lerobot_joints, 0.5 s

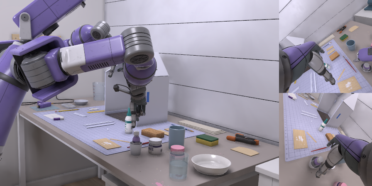R joints -35 136 48 112 79 -27 29, 517 -106 145, 0 0 -100, 71 70 0, 72, tips 15 -12 123, 15 106 124, 6 44 74, -10 40 66. L joints 127 30 -72 106 65 -98 70, 540 47 335, 0 0 -100, -100 0 0, 74, tips 15 12 123, 16 -105 124, 5 -49 95, -12 -51 102. Torso joints 388. Camera -282 -1177 482, 60 79 -16, 80 -60 3
{"right_j1.pos": -35.4, "right_j2.pos": 135.8, "right_j3.pos": 47.7, "right_j4.pos": 112.4, "right_j5.pos": 78.8, "right_j6.pos": -26.7, "right_j7.pos": 29.5, "right_grip.pos": 75, "right_thumb_x.pos": 14.8, "right_thumb_y.pos": -12.4, "right_thumb_z.pos": 122.9, "right_index_x.pos": 15.3, "right_index_y.pos": 105.6, "right_index_z.pos": 123.7, "right_middle_x.pos": 5.8, "right_middle_y.pos": 43.7, "right_middle_z.pos": 74.2, "right_ring_x.pos": -10.2, "right_ring_y.pos": 40.1, "right_ring_z.pos": 66.0, "left_j1.pos": 126.5, "left_j2.pos": 29.6, "left_j3.pos": -72.3, "left_j4.pos": 105.7, "left_j5.pos": 65.4, "left_j6.pos": -98.2, "left_j7.pos": 70.2, "left_grip.pos": 78, "left_thumb_x.pos": 15.1, "left_thumb_y.pos": 12.1, "left_thumb_z.pos": 123.0, "left_index_x.pos": 16.5, "left_index_y.pos": -105.2, "left_index_z.pos": 124.0, "left_middle_x.pos": 5.1, "left_middle_y.pos": -49.4, "left_middle_z.pos": 95.1, "left_ring_x.pos": -11.9, "left_ring_y.pos": -50.7, "left_ring_z.pos": 101.5, "t1.pos": 387.9}

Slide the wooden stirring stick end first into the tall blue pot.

{"right_j1.pos": -33.4, "right_j2.pos": 135.3, "right_j3.pos": 47.8, "right_j4.pos": 112.5, "right_j5.pos": 82.4, "right_j6.pos": -27.6, "right_j7.pos": 26.7, "right_grip.pos": 74, "right_thumb_x.pos": 14.9, "right_thumb_y.pos": -11.6, "right_thumb_z.pos": 123.2, "right_index_x.pos": 15.3, "right_index_y.pos": 105.2, "right_index_z.pos": 123.6, "right_middle_x.pos": 5.8, "right_middle_y.pos": 43.6, "right_middle_z.pos": 74.1, "right_ring_x.pos": -9.9, "right_ring_y.pos": 39.9, "right_ring_z.pos": 66.4, "left_j1.pos": 124.8, "left_j2.pos": 30.7, "left_j3.pos": -73.0, "left_j4.pos": 107.3, "left_j5.pos": 63.9, "left_j6.pos": -97.5, "left_j7.pos": 71.6, "left_grip.pos": 71, "left_thumb_x.pos": 15.2, "left_thumb_y.pos": 8.7, "left_thumb_z.pos": 124.0, "left_index_x.pos": 15.4, "left_index_y.pos": -101.3, "left_index_z.pos": 124.8, "left_middle_x.pos": 6.0, "left_middle_y.pos": -43.6, "left_middle_z.pos": 75.3, "left_ring_x.pos": -9.7, "left_ring_y.pos": -39.9, "left_ring_z.pos": 66.2, "t1.pos": 387.9}
